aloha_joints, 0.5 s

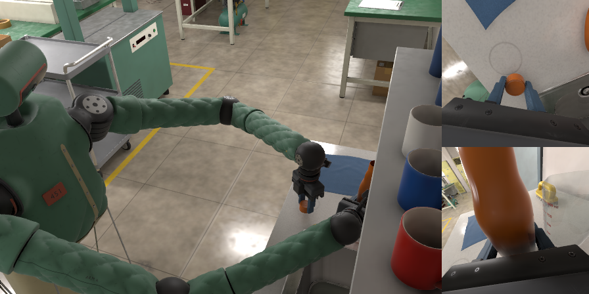R joints 57 -11 -40 55 -105 48 -49, 967 388 91, 23 92 -32, 97 -24 0, 61. L joints 59 53 -55 102 -107 102 89, 781 368 36, 0 0 -100, 74 -67 0, 38. Torso joints 656. Camera 954 -584 1006, -35 72 -60, 92 39 -7
[1.023, 0.933, -0.966, 1.778, -1.863, 1.773, 1.556, 0.35, 0.994, -0.195, -0.700, 0.958, -1.825, 0.845, -0.847, 0.55, 0.656]

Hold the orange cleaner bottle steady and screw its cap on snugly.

[1.204, 0.916, -0.957, 1.756, -1.748, 1.913, 2.045, 0.00, 0.994, -0.196, -0.700, 0.955, -1.825, 0.845, -0.849, 0.46, 0.656]
